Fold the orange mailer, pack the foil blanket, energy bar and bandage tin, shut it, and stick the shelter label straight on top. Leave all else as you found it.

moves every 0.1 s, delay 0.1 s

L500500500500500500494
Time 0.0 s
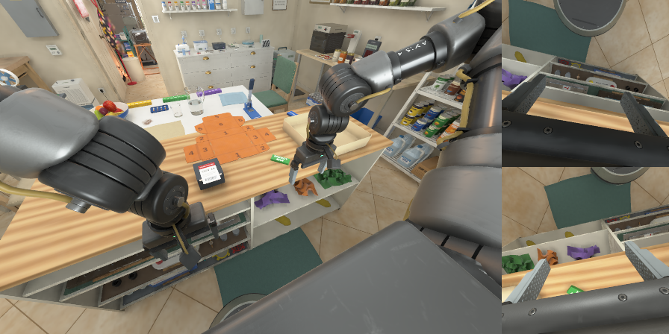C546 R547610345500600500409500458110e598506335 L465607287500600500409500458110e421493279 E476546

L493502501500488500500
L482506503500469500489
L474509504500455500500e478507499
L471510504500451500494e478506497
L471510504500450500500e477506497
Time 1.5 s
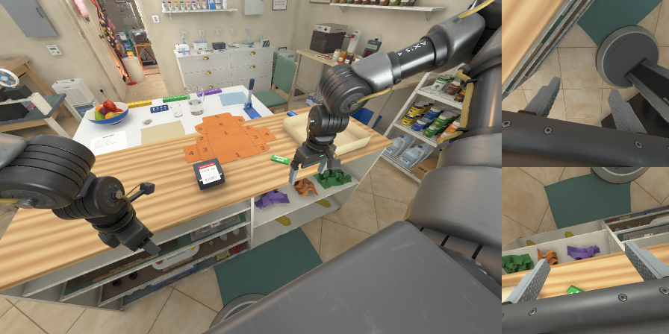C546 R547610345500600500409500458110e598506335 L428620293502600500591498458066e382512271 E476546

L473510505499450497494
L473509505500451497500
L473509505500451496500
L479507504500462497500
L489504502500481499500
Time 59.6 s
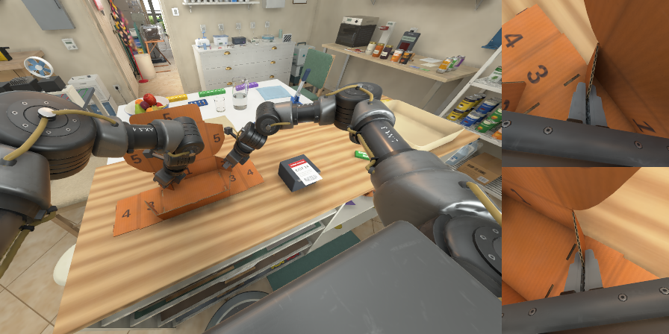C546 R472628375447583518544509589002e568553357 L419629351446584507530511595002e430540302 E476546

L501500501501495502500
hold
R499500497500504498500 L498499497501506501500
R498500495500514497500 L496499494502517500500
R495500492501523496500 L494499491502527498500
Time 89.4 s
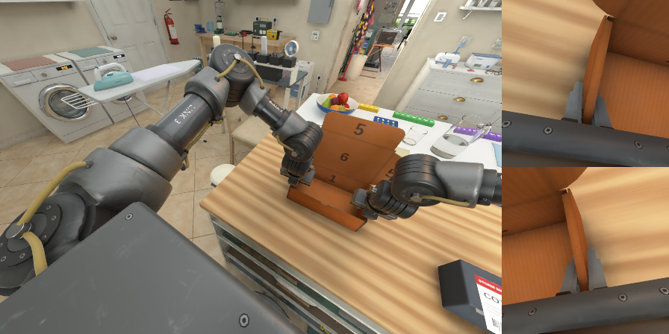C546 R600633330526587541584500446009e622538270 L549633360525588540585500447010e489534356 E534546

hold
hold
hold
R501502502500500500500 L501502502500500500500
hold
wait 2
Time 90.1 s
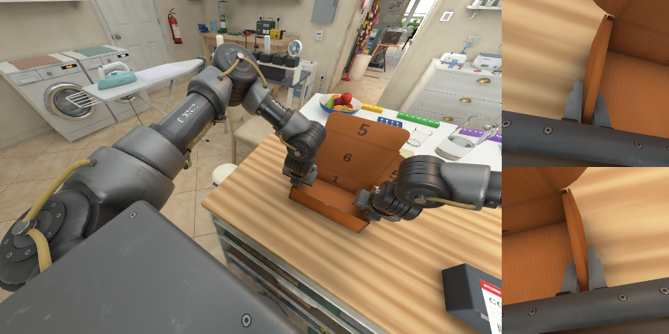C546 R600632329526588541584500446009e621537269 L549633360524589539585500447010e489534355 E534546

hold
R500500500 L500500500500500500500
hold
hold
hold
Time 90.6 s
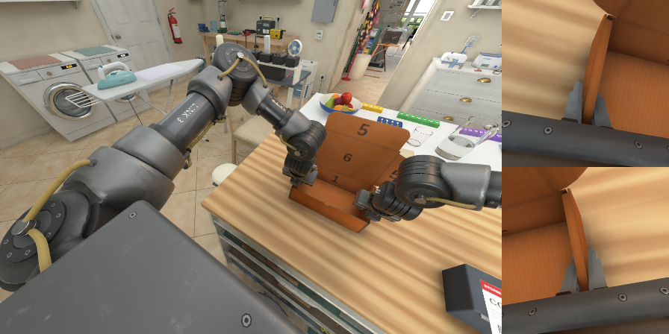C546 R600632329526587541584500446009e621537268 L549633360524589539585500447009e489534355 E534546

R500501500500500500519 L500501500500500500518
R500501500
hold
hold
hold
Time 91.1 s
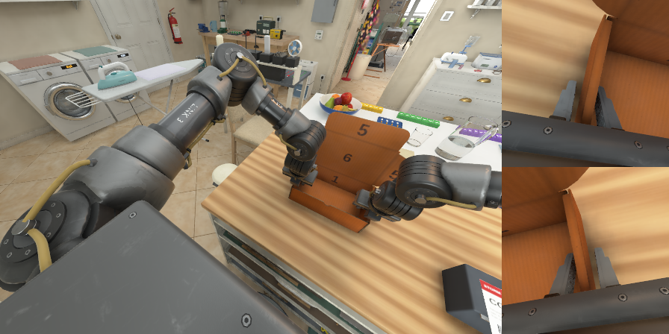C546 R600632329526588541584500446028e622537269 L549633360524589538585500447027e489534355 E534546

hold
R500478499501500499500 L500480501
R501455497501500499503 L498459501500500500504
R501442487499500500500 L490443499
R502448473496500502509e507458474 L478444494498500502514e473456495
R504463456492500505500e514465466 L460461491494500504500e460465500
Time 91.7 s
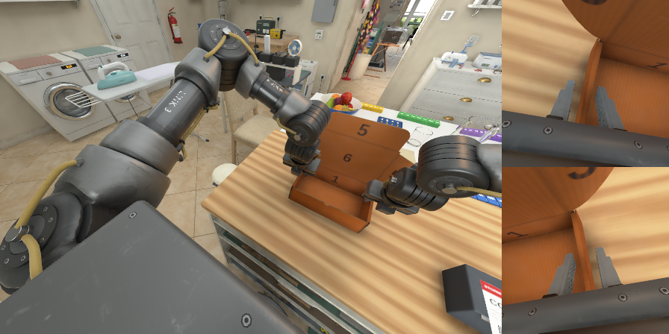C546 R601613324525588540584500447038e623523262 L545614359523590537585500447042e482520354 E534546

R506479443488501508508 L447483490491500506500
R507491434486501509500 L459497493
R507495432485501510507 L482500497497500502500
R508497431485500510500
R509498430485501510507e521496453
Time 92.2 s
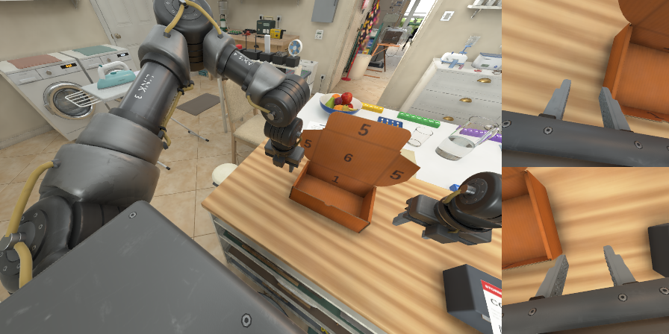C546 R605606289511598517584500446059e635515240 L530609356519594530585500447042e468514356 E534546

R507498430485501509500e520497452
R505497436486500508500e516499455
R503498458491500506500
hold
R500501497498500501500
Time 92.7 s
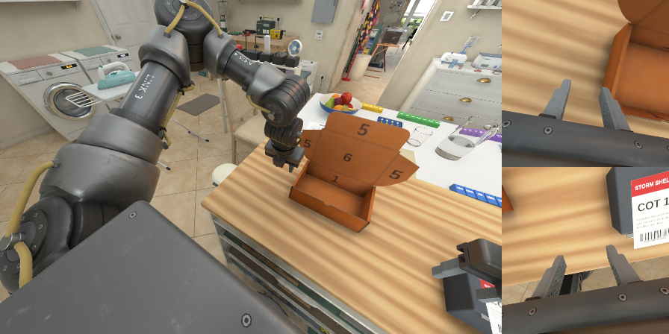C546 R607605268501600503584500445060e642515222 L530609356519594530585500447042e468514356 E534546

hold
hold
L499500500
hold
R500499499
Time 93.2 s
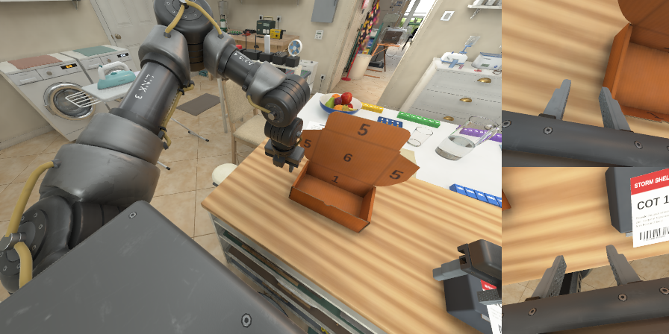C546 R607605268501600501584500445060e642515223 L530609356518594530585500447042e468514356 E534546

hold
L499500500
hold
hold
hold
B500500499
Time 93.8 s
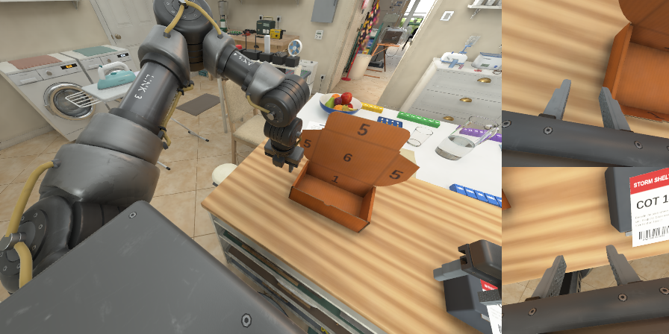C546 R607605268501600501584500445060e642515222 L530609356518594530585500447042e468514356 E534546

B500500495
B500500488
B499500481
B499500476
R501500498 L501500499 B499500471
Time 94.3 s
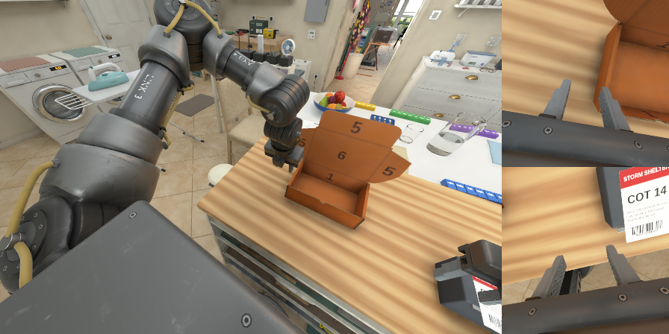C546 R607605268501600501584500445060e642515222 L530610356519594530585500447042e468514356 E534546

B499500465
L501500500 B498500459
B498500454
R500500499 B498500449
B498500445
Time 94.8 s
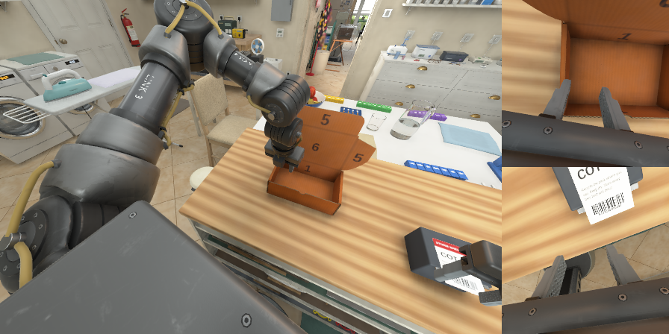C546 R607605268501600501584500445060e642515225 L530610356518594530585500447042e466514355 E534546

B497500440
R500500499500501500500 B497500436
B498500433
B498500429
L501500500 B497500425
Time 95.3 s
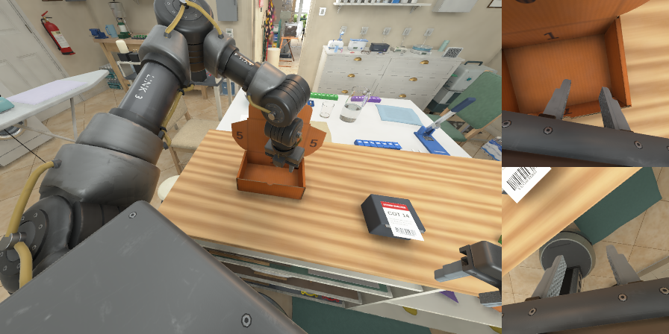C546 R607605267501600501583500445060e642515222 L530610356518594530585500447042e468514356 E534546

B496500423
B497500420
B497500418
B497500416
R500500500 L500500500 B496500414
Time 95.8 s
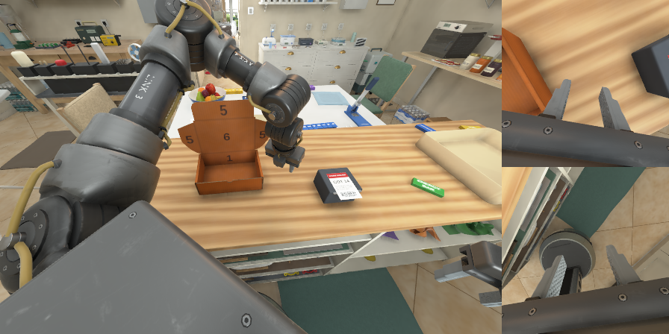C546 R607605267501600501583500445060e642515222 L530610356518594530585500447042e469514356 E534546

B496500414
L500499499500501500500 B497500413
B497500413
L500500500 B497500415
B496500415
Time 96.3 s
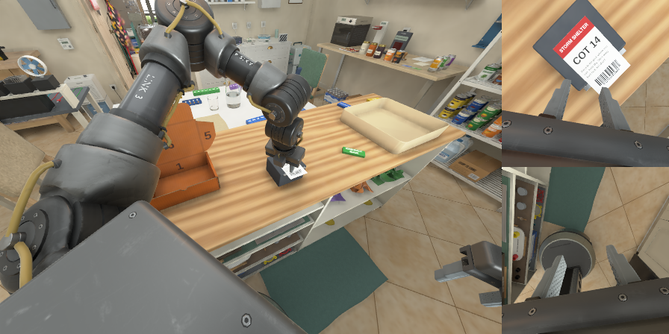C546 R607605267501600501583500445060e642515226 L531610356519594529584500446042e464515355 E534546

B496500416
B497500417
B497500420
B497500423
B497500427
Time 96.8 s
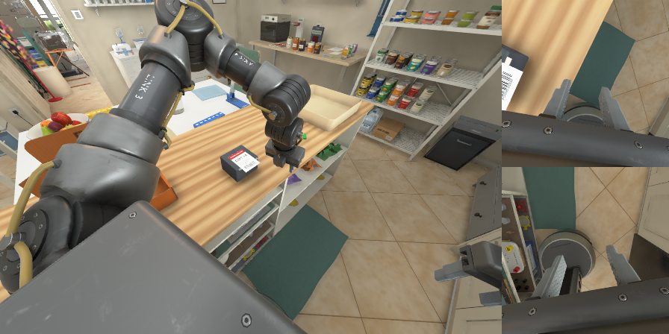C546 R607605267501600501583500445060e642515222 L530610356518594529584500446042e468515356 E534546

B497500429
B497500433
L499500500 B497500437
B497500441
B498500446
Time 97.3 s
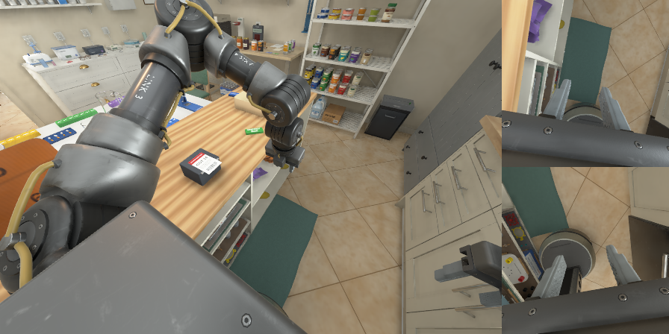C546 R607605267501600501583500445060e642515222 L530610356519594529584500446042e468515356 E534546

B498500452
R499500501 B498500457
L499500500 B498500462
L499499500500499500500 B499500467
B499500473
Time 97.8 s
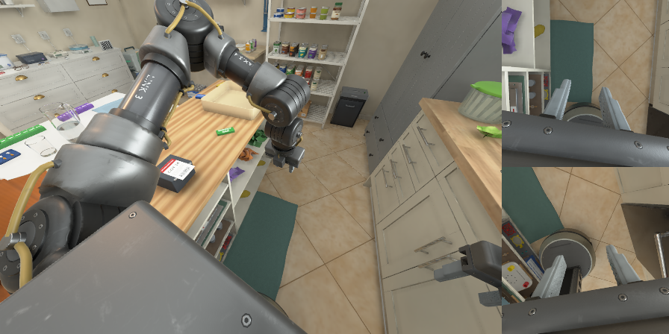C546 R607605268501600501583500445060e642515222 L530610356518594529584500446042e468515356 E534546

R500500501 B499500479
L499500500 B499500485
R499499501500499500500 L498500500 B500500491
hold
B503500500
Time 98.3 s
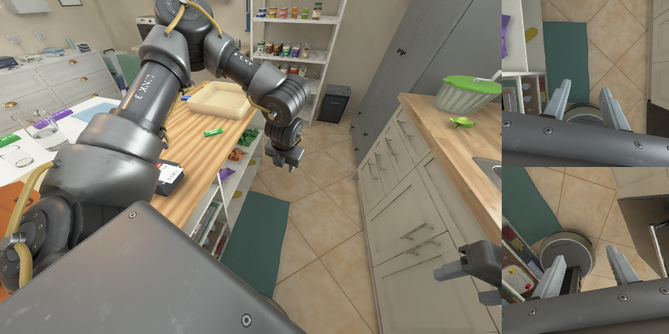C546 R607605268501600501584500445060e642515222 L530609356518594530585500447042e468514356 E534546

B507500503
B512500504
B516500506
B521500508
L500501501 B526500510
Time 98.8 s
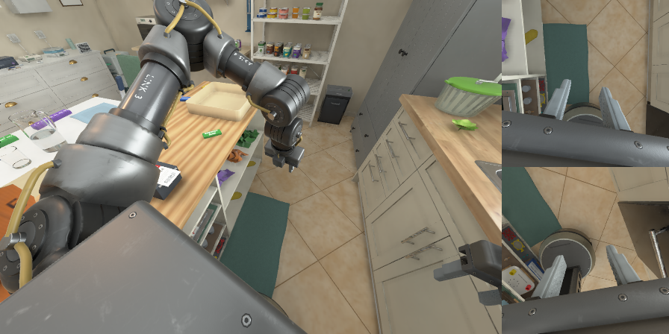C546 R607605268501600501584500445060e642515222 L530609356518594530585500447042e468514356 E534546

B531500511
B534500512
B539501513
B543501513
L500500501 B547501513
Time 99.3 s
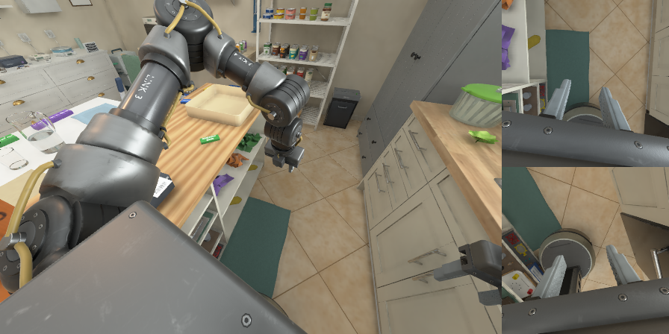C546 R607605268501600501584500445060e642515222 L530609357518594530585500447042e468515356 E534546

B550501513
B554501515
B557501516
B560501517
B562501518
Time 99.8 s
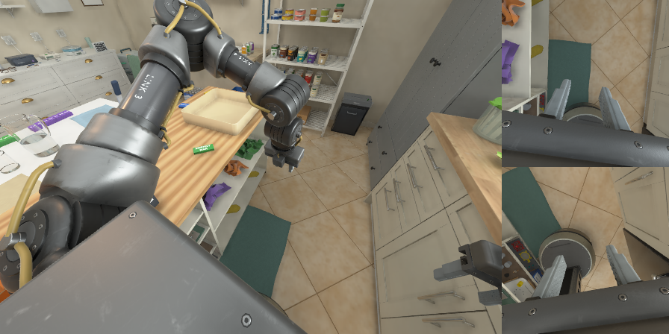C546 R607605268501600501584500445060e642515222 L530609356518594530585500447042e468515356 E534546

B566501519
B568501520
B570501520
R500500501 B572501521
L499500500 B574502522
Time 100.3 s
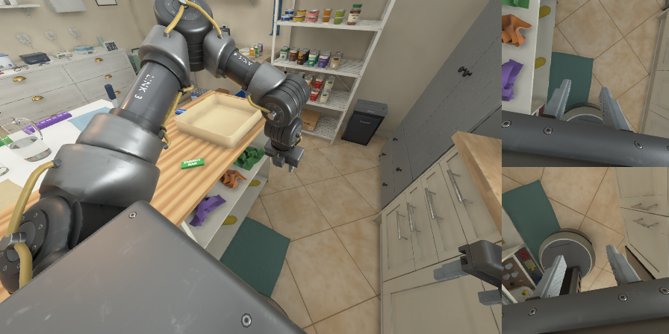C546 R607605268501600501584500445060e642515222 L530609357518594530585500447042e468515356 E534546

B573502522
B574502521
B575501520
B576502521
B576502522
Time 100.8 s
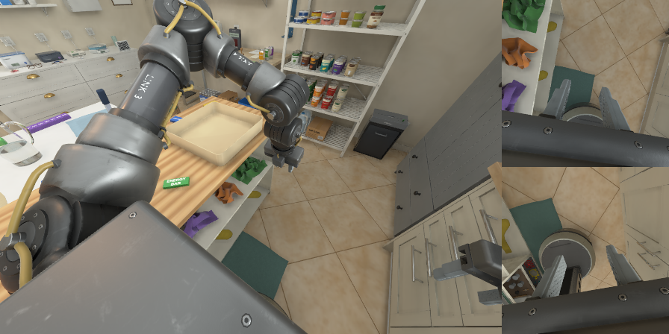C546 R607605268501600501584500445060e639515218 L530609357518594530585500447042e467515353 E534546

B574502521
B574501520
B573502521
B572502521
B570501520
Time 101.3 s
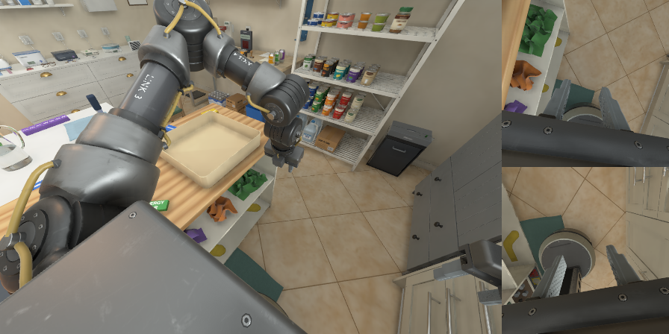C546 R607605268501600501584500445060e642515222 L530610356518594530585500447042e468515356 E534546

B570501518
B567501520
B564501519
B561501518
L500499499 B558501517
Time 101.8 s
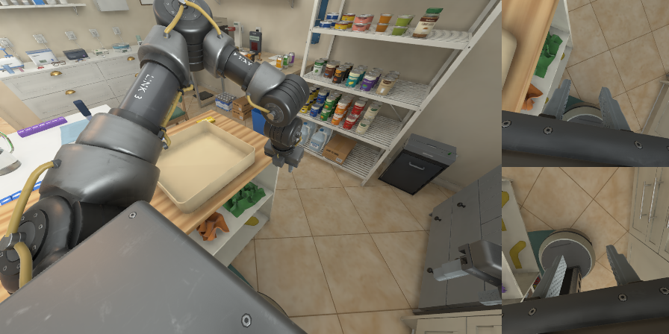C546 R607605268501600501584500445060e642515222 L530610356518594529585500447042e468515356 E534546

B555501516
L500500500 B552501515
B549501514
B545501512
B540501511
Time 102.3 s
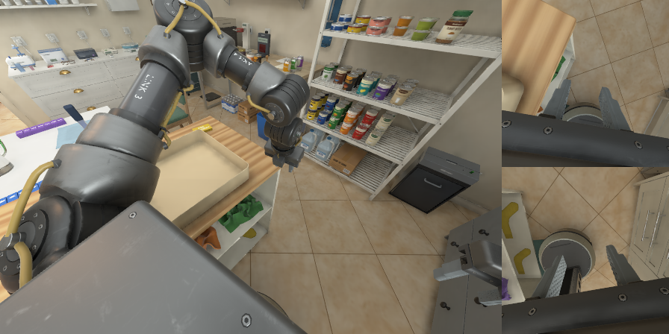C546 R607605268501600501584500445060e642515222 L530610356518594529585500447042e468515355 E534546

B537501510
B533501509
B528501507
B524501506
B519500504
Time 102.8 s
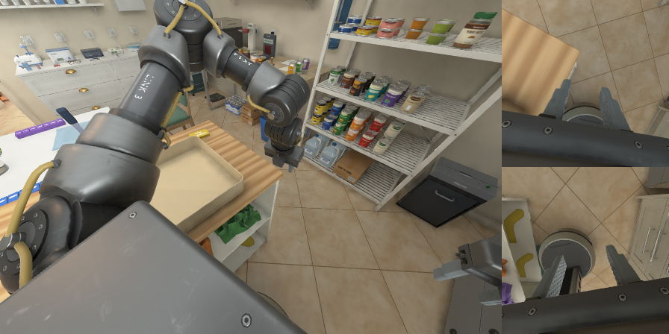C546 R607605268501600501584500445060e642515222 L530610356518594529585500447042e468515355 E534546

B514500503
B509500503
B505500503
hold
hold
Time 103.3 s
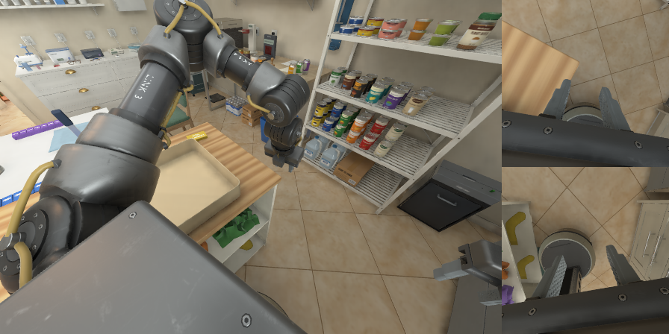C546 R607605268501600501584500445060e642515222 L530610356518594529585500447042e468515356 E534546

hold
hold
hold
L480500515500502500504
L459500531499505501509
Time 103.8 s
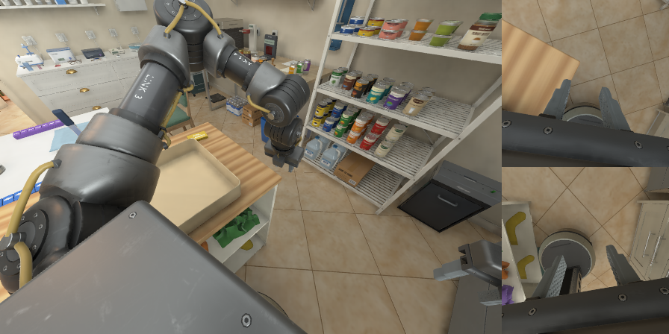C546 R607605268501600501584500445060e641515222 L528609358518594529584501446042e465515357 E534546

L445501540499506501500
L444502540499507501506e430511505
L446501539499507501500
L449500538499506501505e434521498
L450500537499506501500e440524495
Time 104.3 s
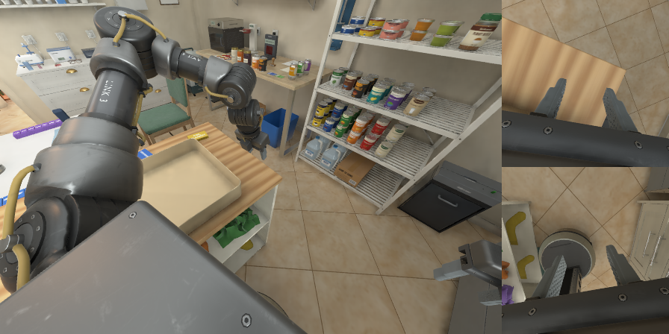C546 R607605268501600501584500445060e642515222 L498610380520595525577501436060e430522359 E534546

R500500499 L448501539499506501504e447520491
L447501540499506501500e453514488
L447500539500506501504e459516488
L447500538500507501500
L448501538499507502505
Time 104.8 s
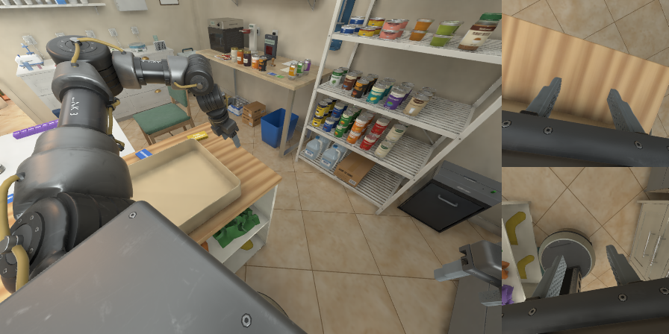C546 R607605268501600501584500445060e642515222 L472610399522595521569500428073e407531353 E534546

L447501539499507502500
L447501539500506501504
L447501539500506501500
L448502539500506502504
L448503539499506502500
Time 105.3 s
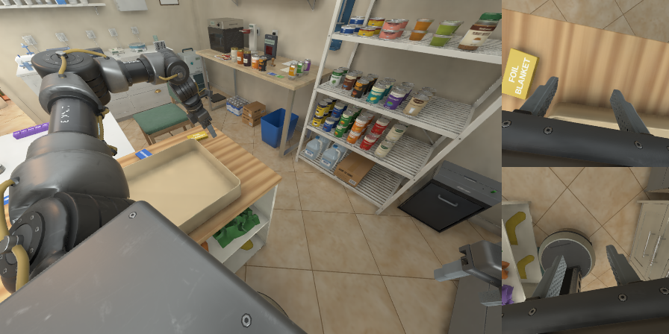C546 R607605268501600501584500445060e642515222 L448611416522596517562500421081e402535351 E534546

L449506539499506502505e521509513
L451511537499506501500
L454519534500506501500e546518522
L469533525e537528518
L486547513501502502500
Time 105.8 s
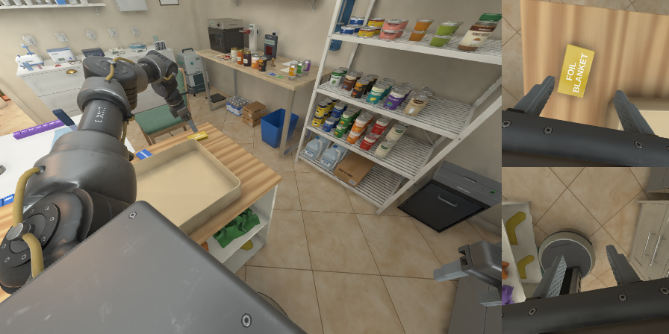C546 R607605268501600501584500445060e642515222 L424619433523596514554499416086e418543360 E534546

L497540503
L500518500
L501503500
hold
hold
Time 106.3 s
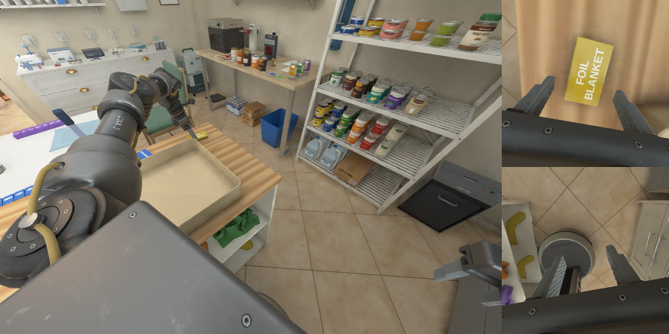C546 R607605268501600501584500445060e642515222 L423629434522597514554500416086e420550361 E534546

L501501501500501500496
L501503501
L501505501
L502505501
L502506501500501500496
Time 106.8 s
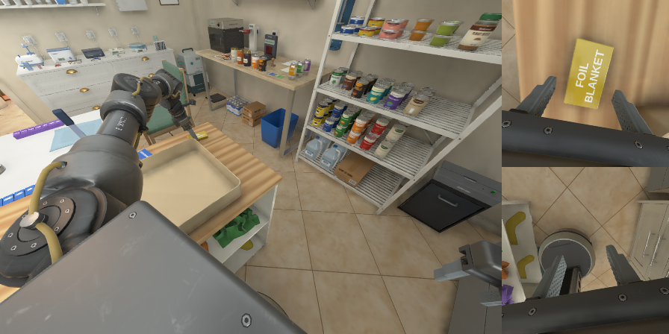C546 R607605268501600501584500445060e642515222 L424630434522597514553500415082e421551362 E534546

L502506501
L500506500500500500496
L500506500
L499506500500500500496
L500506500
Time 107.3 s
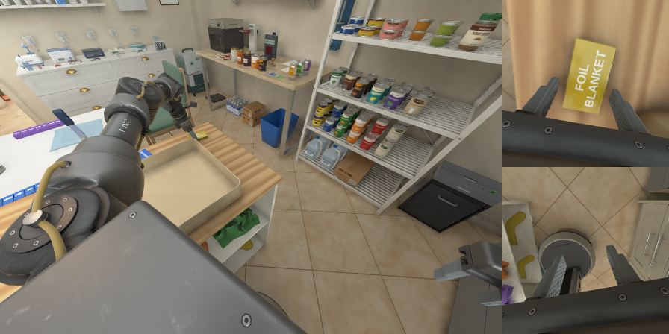C546 R607605268501600501584500445060e642515222 L424634435522597513552500415070e422553362 E534546

L500506500500500500496
L501505500
hold
hold
L499500499500500500496
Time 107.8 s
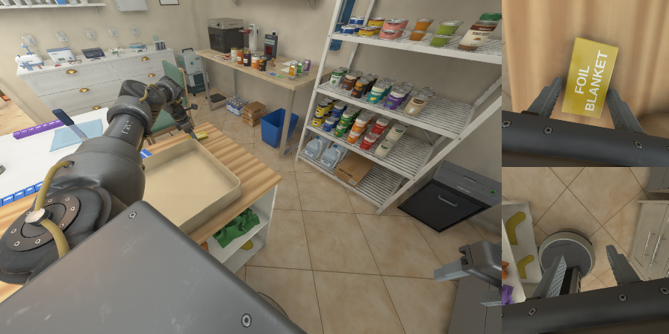C546 R607605268501600501584500445060e642515222 L424636435522597513552500415066e423554362 E534546

hold
L500500500500500500496
hold
L500500500500500500496
hold
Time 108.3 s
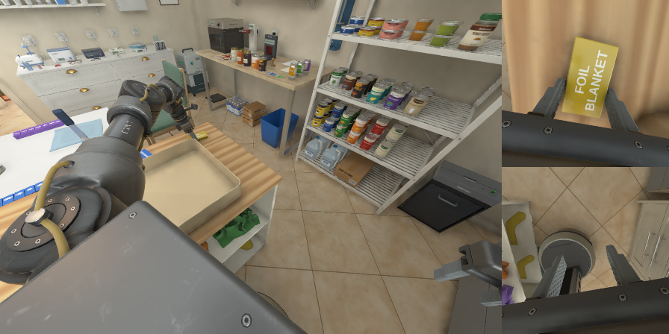C546 R607605268501600501584500445060e642515222 L424636435522597513552500415056e423555362 E534546

L500500500500500500496
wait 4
L500501499
hold
hold
hold
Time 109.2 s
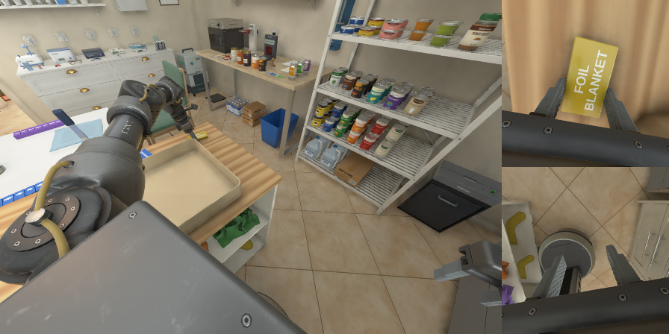C546 R607605268501600501584500445060e642515222 L424636434522597513552500415055e422555362 E534546

L500479500
L500457500
L501442499
L505444493500499500500
L515456481499497501500
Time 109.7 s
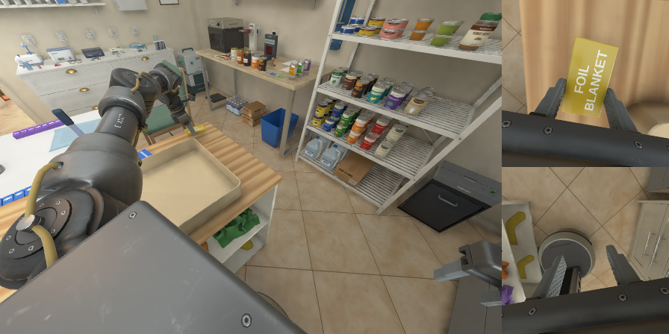C546 R607605268501600501584500445060e642515222 L424619434522597514553500415055e421542361 E534546

L524469469498495502500
L529480461497494502500
L532486457497494502500
L535492456497494502500
L536495456497494502500
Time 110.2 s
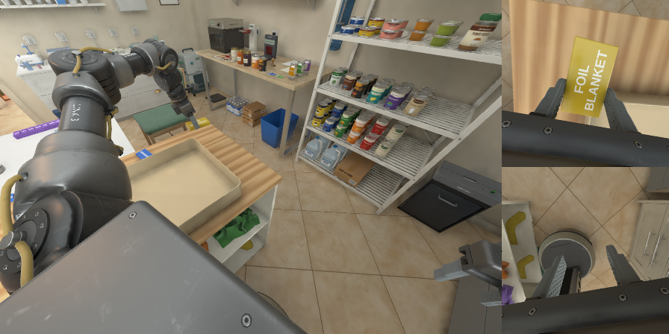C546 R607605268501600501584500445060e642515222 L438606418517598513560500420055e403535352 E534546

L536498455497493502500e491493493
L535499455497493502500e497490496
L535499455497493502500e503489499
R500500500 L535499454496493502500e508487501
L536499454496493502500e514487504
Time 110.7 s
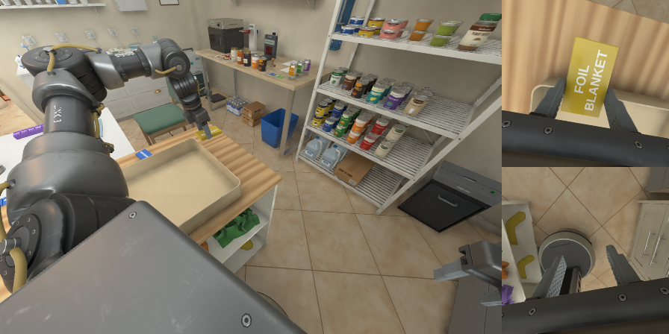C546 R607605268501600501584500445060e642515222 L457605394511599510570500428055e402531350 E534546

L536499454496493502500e517488506
L536499454497493502500e521487507
L535499454497493502500e527479506
L535499454496493503500e532478507
L533499456496493502500e533482507
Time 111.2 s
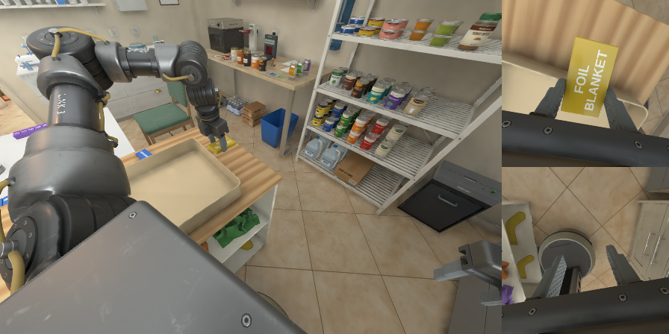C546 R607605268501600501584500445060e642515222 L472604374506599508577500436055e413522353 E534546

L523500471
L509501488498498500500
L501501497
hold
hold
